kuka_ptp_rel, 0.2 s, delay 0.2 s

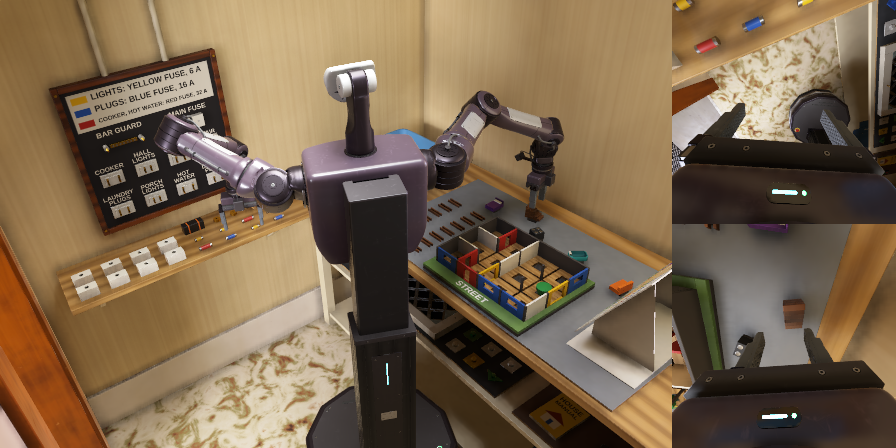R joints 101 34 123 61 58 27 -48, 385 -666 102, -1 0 -100, 61 -79 -1, 56. L joints -45 128 21 109 -53 15 136, 443 351 151, 0 0 -100, 0 -100 0, 110. Torso joints 750. Base. Camera -1181 199 1189, 83 -8 -56, -15 -99 -8

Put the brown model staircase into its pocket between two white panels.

R: PTP_REL {A1 -0.63, A2 0.57, A3 0.84, A4 -1.31, A5 -0.19, A6 0.51, A7 0.39}
